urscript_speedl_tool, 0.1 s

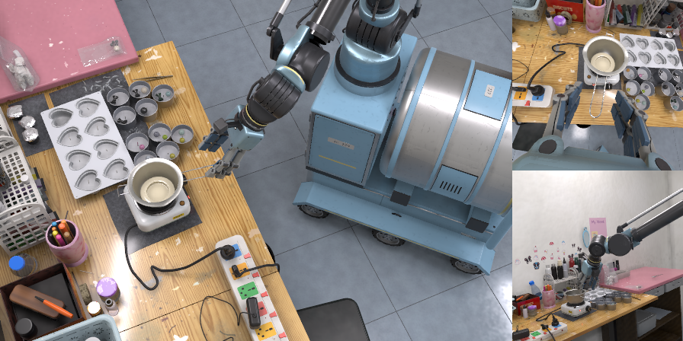R -76 1369 817, -55 82 -14, -25 -1 97, 64. Camera 1554, 1 87 50, 100 -2 0

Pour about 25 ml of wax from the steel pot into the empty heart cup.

speedl(in_tool([-0.020, 0.009, 0.138, 0.00, 0.00, 0.00]), a=5)
rq_move(127)
